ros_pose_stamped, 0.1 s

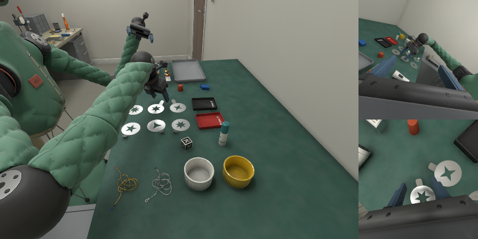R 676 -189 38, 29 29 -91, 72 -70 0, 63. L 645 135 225, -2 -100 -9, -93 -1 38, 110. Camera 589 -881 471, 19 75 -63, 97 -26 -1
right_pose: {position: {x: 0.6761, y: -0.1889, z: 0.0382}, orientation: {x: -0.901, y: -0.380, z: -0.193, w: 0.080}}
right_gripper: {position: 0.0635}
left_pose: {position: {x: 0.6449, y: 0.1354, z: 0.2252}, orientation: {x: 0.608, y: -0.419, z: 0.370, w: 0.563}}
left_gripper: {position: 0.1100}

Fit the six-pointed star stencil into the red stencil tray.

right_pose: {position: {x: 0.6777, y: -0.1865, z: 0.0254}, orientation: {x: -0.901, y: -0.380, z: -0.193, w: 0.079}}
right_gripper: {position: 0.0315}
left_pose: {position: {x: 0.6450, y: 0.1356, z: 0.2251}, orientation: {x: 0.608, y: -0.418, z: 0.370, w: 0.564}}
